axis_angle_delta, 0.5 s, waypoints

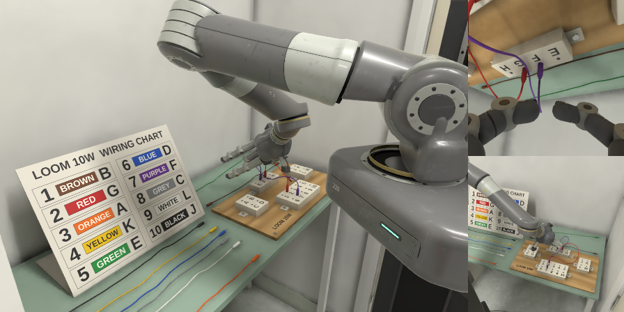R 83 -579 110, 6 -65 -76, 100 8 1, 14, tips 0 -19 157, 30 123 158, 0 17 160, -30 124 157. Base. Camera 464 377 562, -27 -88 -38, -96 29 1

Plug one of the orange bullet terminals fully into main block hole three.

position: 2.7 5.3 4.1; rotation: 0.60 0.10 0.79 24.5; gripper: 1.3; thumb: 0.0 0.0 0.0; index: 0.0 0.2 -0.2; middle: 0.0 0.0 0.0; ring: 0.0 0.0 0.0
base: 0.0 0.0 0.0
